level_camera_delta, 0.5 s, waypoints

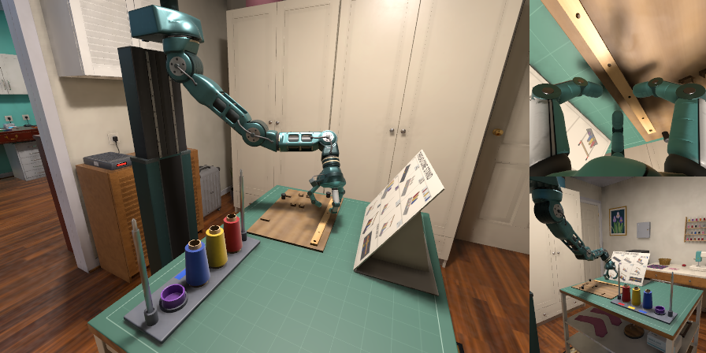R 232 398 813, 0 100 0, -10 0 100, 48, tips 0 -32 137, 28 16 137, -28 16 137. Base. Camera 452, 0 32 95, 100 0 0

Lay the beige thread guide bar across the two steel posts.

R501549499500500500499t500500500i500500500m500500500 B500500500
